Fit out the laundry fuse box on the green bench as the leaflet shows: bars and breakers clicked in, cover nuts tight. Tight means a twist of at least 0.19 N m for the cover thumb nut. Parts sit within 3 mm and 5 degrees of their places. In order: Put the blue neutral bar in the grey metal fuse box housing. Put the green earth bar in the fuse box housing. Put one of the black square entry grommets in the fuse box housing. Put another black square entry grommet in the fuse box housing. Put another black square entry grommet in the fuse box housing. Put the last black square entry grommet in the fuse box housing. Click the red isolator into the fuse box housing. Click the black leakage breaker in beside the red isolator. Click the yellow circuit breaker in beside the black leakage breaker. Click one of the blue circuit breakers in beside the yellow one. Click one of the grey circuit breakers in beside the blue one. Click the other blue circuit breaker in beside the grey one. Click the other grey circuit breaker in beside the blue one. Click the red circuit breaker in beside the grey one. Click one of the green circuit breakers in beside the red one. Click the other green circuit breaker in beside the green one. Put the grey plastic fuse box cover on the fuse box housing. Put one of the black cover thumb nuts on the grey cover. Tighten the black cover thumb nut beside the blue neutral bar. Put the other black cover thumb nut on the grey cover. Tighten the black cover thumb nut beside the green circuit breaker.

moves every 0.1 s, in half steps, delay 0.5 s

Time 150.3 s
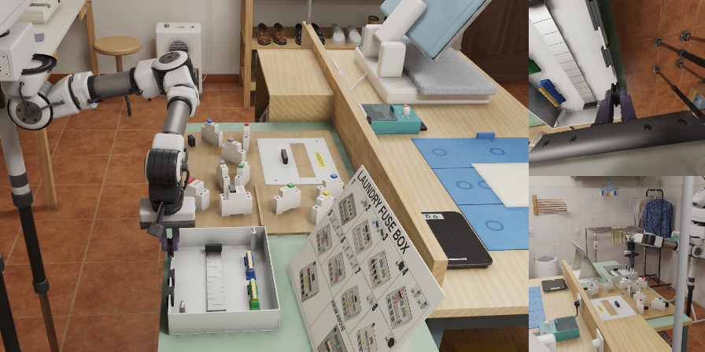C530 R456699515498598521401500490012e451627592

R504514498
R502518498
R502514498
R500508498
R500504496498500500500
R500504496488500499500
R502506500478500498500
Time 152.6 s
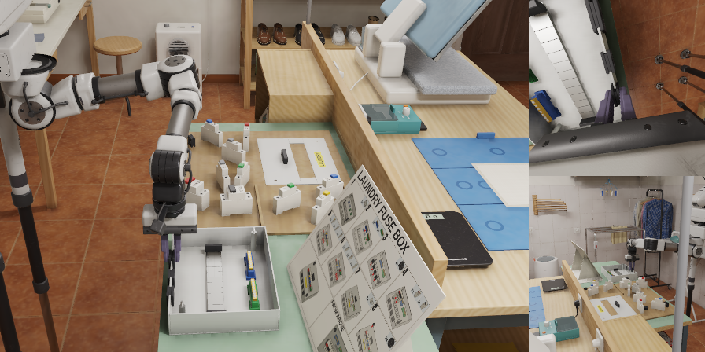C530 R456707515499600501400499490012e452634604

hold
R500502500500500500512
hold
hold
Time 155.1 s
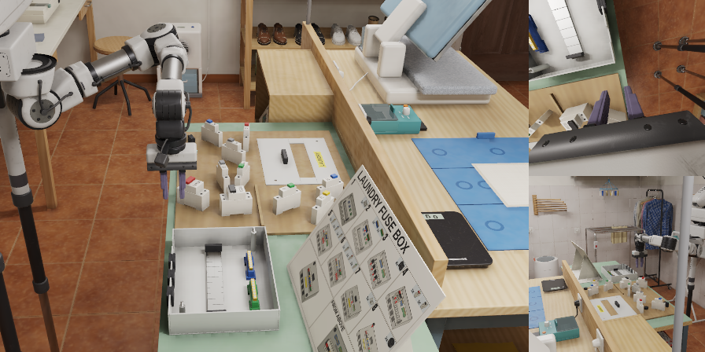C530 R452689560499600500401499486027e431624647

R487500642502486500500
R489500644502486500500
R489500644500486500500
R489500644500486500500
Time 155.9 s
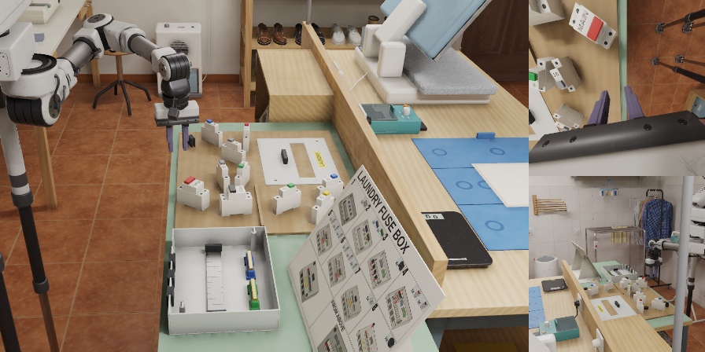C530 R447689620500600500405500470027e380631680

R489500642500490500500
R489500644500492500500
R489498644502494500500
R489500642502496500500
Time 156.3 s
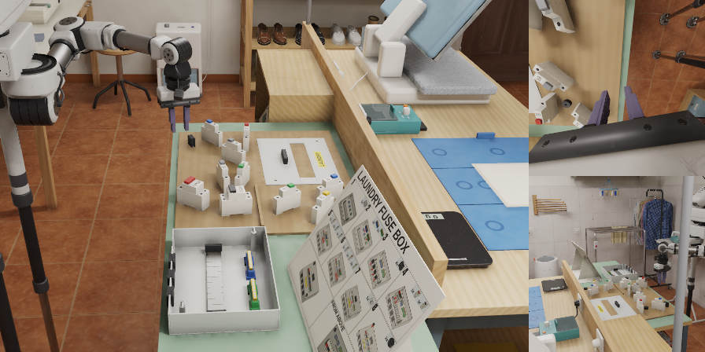C530 R445689650500600500408500461027e361635682

R489508640502496500500
R490516633
R494524605502498500500
R497528573
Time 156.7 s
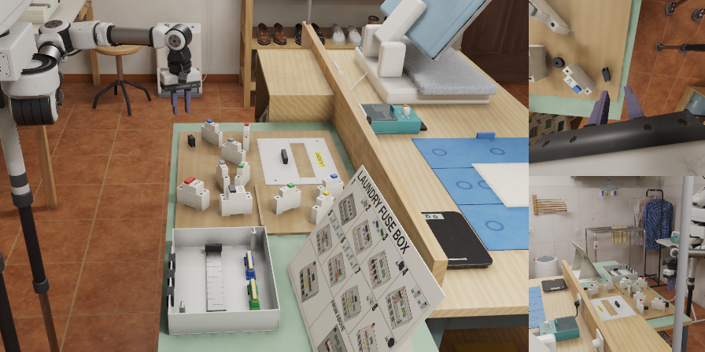C530 R442689680500600499410500456027e352637682

R502518538
R503506514
hold
hold
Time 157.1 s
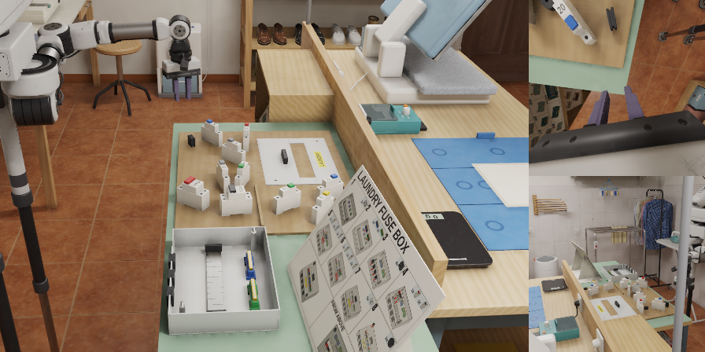C530 R440692706500600499411500454027e353639683

hold
hold
hold
hold
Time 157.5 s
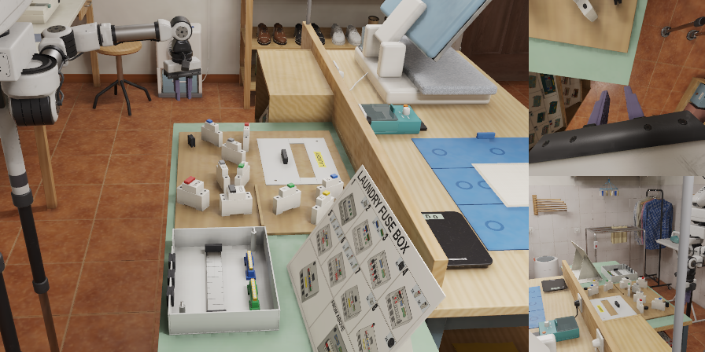C530 R440695711500600500411500454027e354641683

B500498500
B501492500
B503484500
B504477500
B505470500
B505465500
B505462500
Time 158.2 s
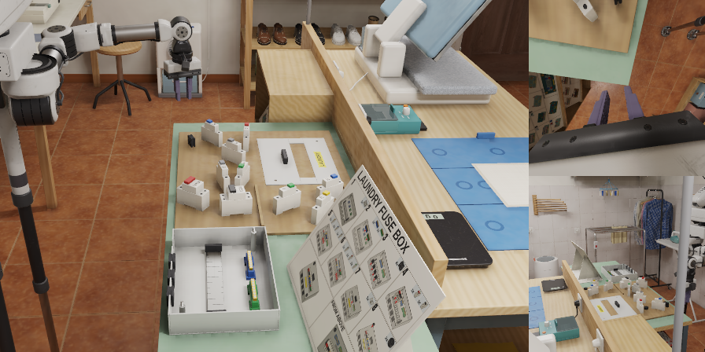C530 R440695711500600500411500454027e354641682

B506461500
B506461500
B506462500
B505466500
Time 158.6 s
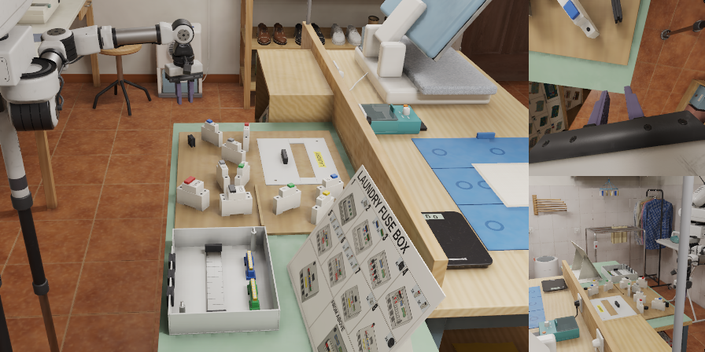C530 R443695701500600500411500454027e357641670

R500500500 B504472500
B503479499
B502487499
B501494500
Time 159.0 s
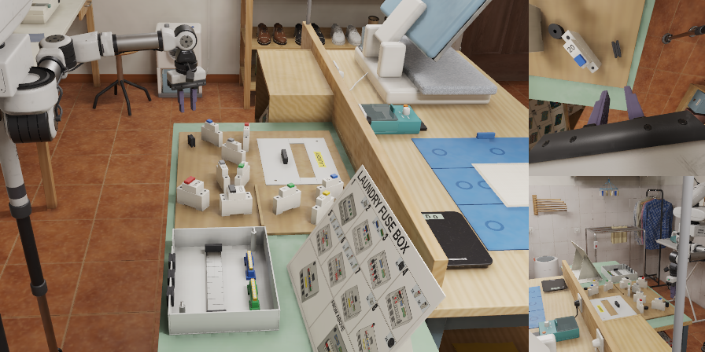C530 R447695684500600500411500454027e361641654

hold
hold
hold
hold
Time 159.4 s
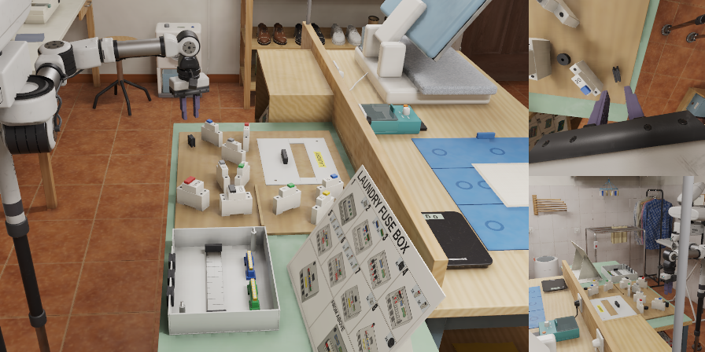C530 R450695673500600500411500454027e364641645

R500510500
R500520500
R500534498
R500544498
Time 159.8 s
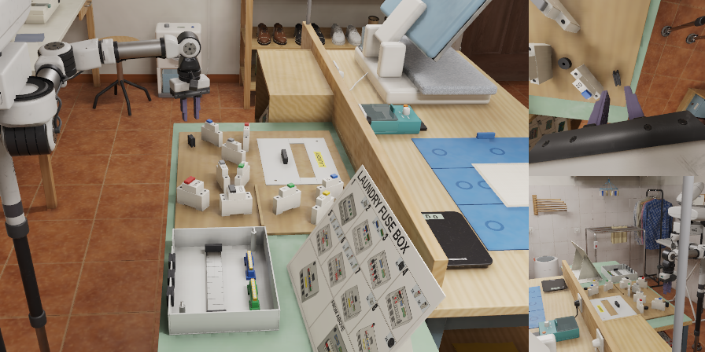C530 R450695673500600500411500454027e364641645

R500552498
R500552498
R502546498500502500500
R500536500
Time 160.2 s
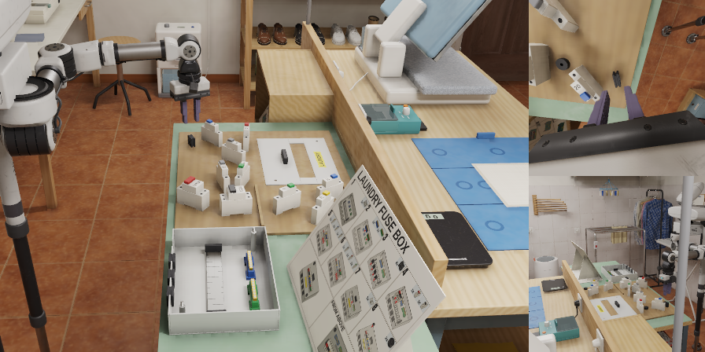C530 R450699672500600500411500454027e364642645

R500526500
R500516500
R500508500
R500504500
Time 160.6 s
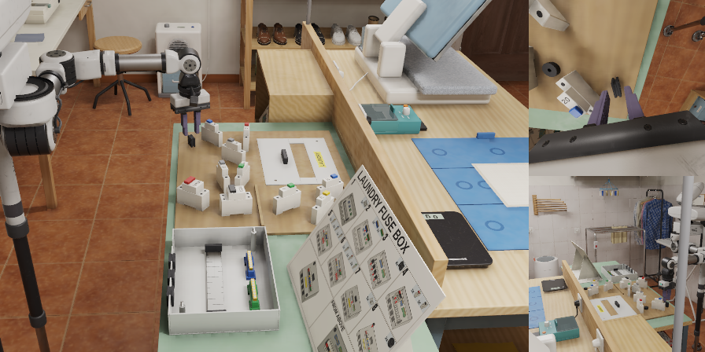C530 R450709672500600500411500454027e364647645

hold
hold
hold
hold
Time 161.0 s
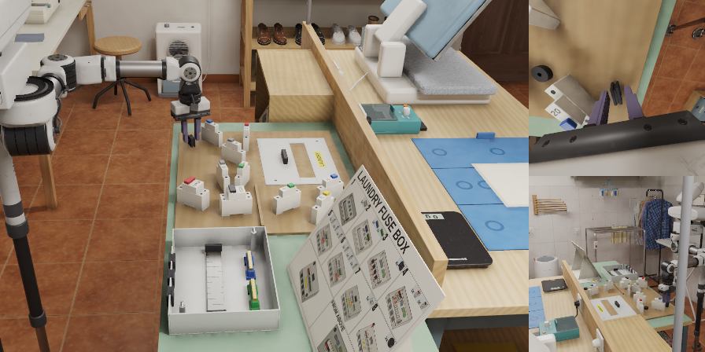C530 R450713672500600500411500455027e364649645

hold
R500500502
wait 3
R498500500500500500473
hold
hold
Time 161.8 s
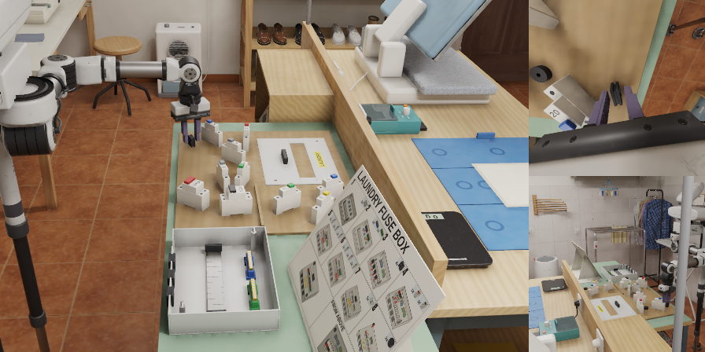C530 R450713672500600500411500454027e364650645

hold
hold
hold
hold
hold
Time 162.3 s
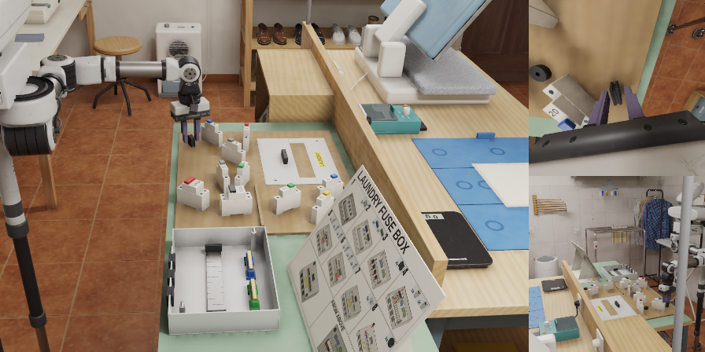C530 R450713672500600500411500454027e363650645

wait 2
R500484500
R500464500
R500430500
R500404496
R501394486
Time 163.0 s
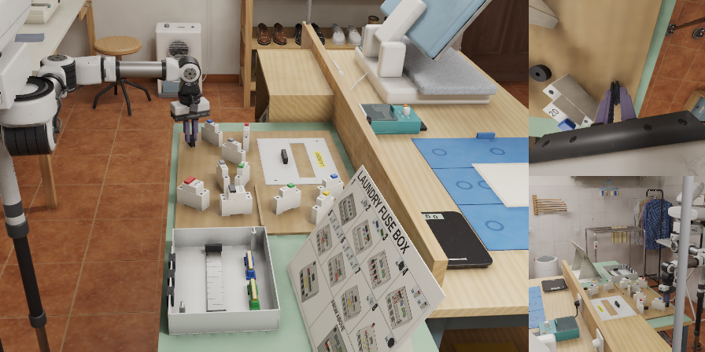C530 R450713672500600500411500455012e363650645

R501406468
R502438434500502502500
R503472401
R505492377502504502500
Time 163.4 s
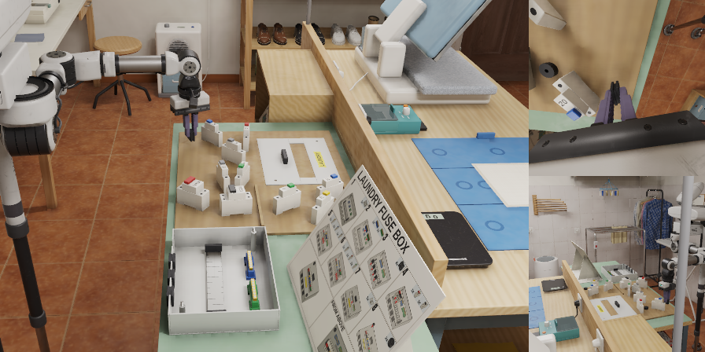C530 R450703672500600500411500454012e363643645

R506500365502506502500
R505502361502510502500e508492499
R505502359504510502500e522494502
R505502359504512504500e538484500
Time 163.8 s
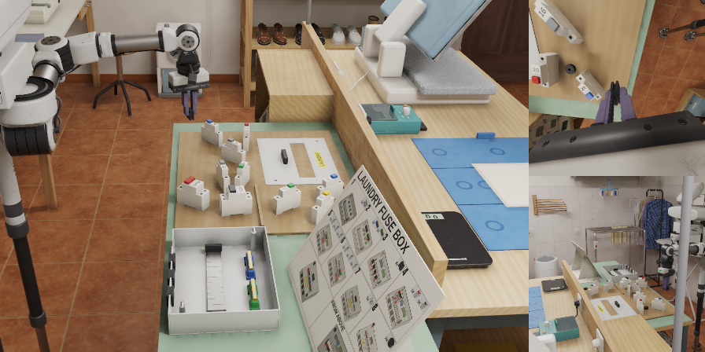C530 R450686662500600501411500455012e362635644

R505502359506514503500e552476499
R505504361506516503500e566478498
R505502361506516503500
R505502361506516503500
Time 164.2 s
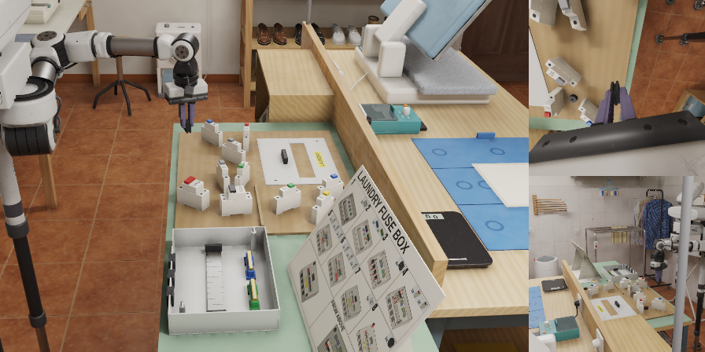C530 R451686635499600504408500460012e363632643

R505500361508518501500
R505500359506516501500
R505500359506514501500
R505500361506512501500
